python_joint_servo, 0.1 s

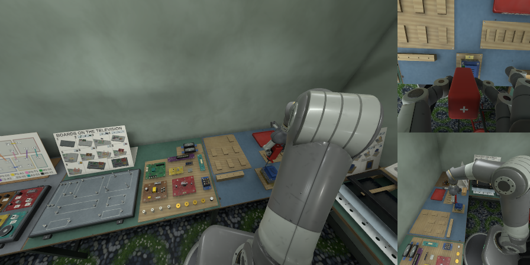R joints -1 23 -21 100 -9 67 26, 576 -155 226, 1 -2 -100, 37 -93 2, 35, tips 0 -31 175, 30 95 176, 0 27 177, -30 95 176. Torso joints 755. Base. Camera 21 173 824, 72 14 -68, 20 -98 0
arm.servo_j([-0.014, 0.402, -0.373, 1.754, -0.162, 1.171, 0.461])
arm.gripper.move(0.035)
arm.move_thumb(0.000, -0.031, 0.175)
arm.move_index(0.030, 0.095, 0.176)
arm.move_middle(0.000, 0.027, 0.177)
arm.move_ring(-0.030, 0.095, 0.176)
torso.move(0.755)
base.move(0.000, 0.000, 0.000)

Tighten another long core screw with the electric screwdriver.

arm.servo_j([-0.012, 0.407, -0.372, 1.756, -0.157, 1.167, 0.460])
arm.gripper.move(0.020)
arm.move_thumb(0.000, -0.006, 0.166)
arm.move_middle(0.000, -0.010, 0.161)
base.move(0.000, 0.000, 0.001)
